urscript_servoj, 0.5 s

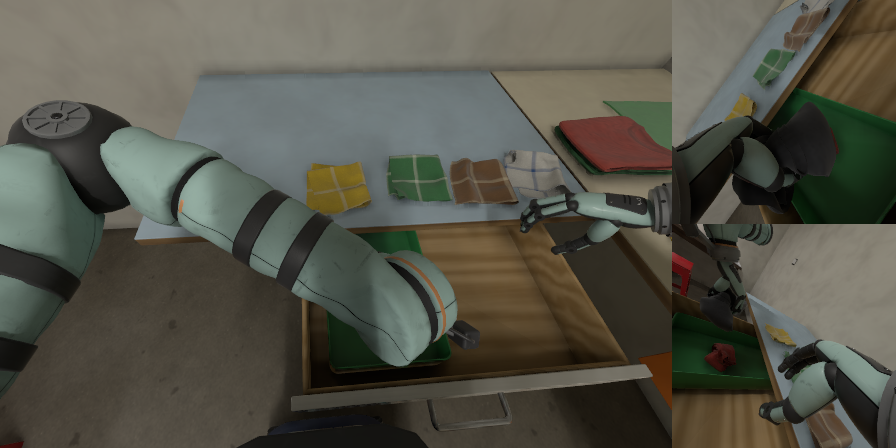R joints -15 84 30 114 146 -64 -27, 425 -354 218, 3 31 -95, 63 73 26, 44, tips 12 11 105, 18 67 105, 4 68 105. L joints 110 19 -85 118 95 -111 150, 375 -97 158, -9 2 -100, -98 17 10, 14, tips 14 -26 104, 18 -50 106, 4 -54 104. Torso joints 128. Base. Head -5 38. Camera 226 -10 568, 57 -7 -82, -8 -100 2
servoj([-0.2543, 1.4744, 0.5220, 1.9876, 2.5438, -1.1101, -0.4660]) # right
rq_move(117) # right
set_thumb([0.012, 0.011, 0.105]) # right
set_index([0.018, 0.067, 0.105]) # right
set_middle([0.004, 0.068, 0.105]) # right
servoj([1.9255, 0.3325, -1.4862, 2.0554, 1.6524, -1.9388, 2.6263]) # left
rq_move(212) # left
set_thumb([0.014, -0.026, 0.104]) # left
set_index([0.018, -0.050, 0.106]) # left
set_middle([0.004, -0.054, 0.104]) # left
set_torso([0.128])
set_base([0.000, 0.000, 0.0000])
set_head([-0.0870, 0.6644])

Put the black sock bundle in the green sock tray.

servoj([-0.2553, 1.4741, 0.5242, 1.9883, 2.5440, -1.1105, -0.4651]) # right
rq_move(118) # right
set_thumb([0.013, 0.012, 0.105]) # right
set_index([0.018, 0.068, 0.105]) # right
servoj([1.8110, 0.2455, -1.5797, 2.0354, 1.4965, -1.9263, 2.6590]) # left
rq_move(255) # left
set_thumb([0.013, -0.027, 0.104]) # left
set_index([0.018, -0.047, 0.105]) # left
set_middle([0.004, -0.053, 0.105]) # left
set_base([0.000, 0.000, 0.0002])
